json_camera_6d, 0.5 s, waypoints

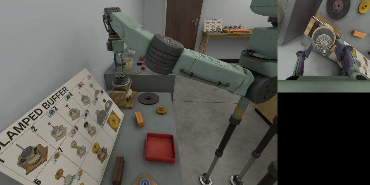R -108 -135 728, 4 85 52, 45 45 -77, 69. Camera 470, -4 -85 -52
{"arm": {"position": [-0.108, -0.135, 0.728], "rotation": [0.891, -0.263, 0.370, 0.453, 0.448, -0.771], "gripper": 0.069}}

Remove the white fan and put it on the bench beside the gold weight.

{"arm": {"position": [-0.107, -0.114, 0.740], "rotation": [0.891, -0.263, 0.371, 0.453, 0.451, -0.769], "gripper": 0.069}}
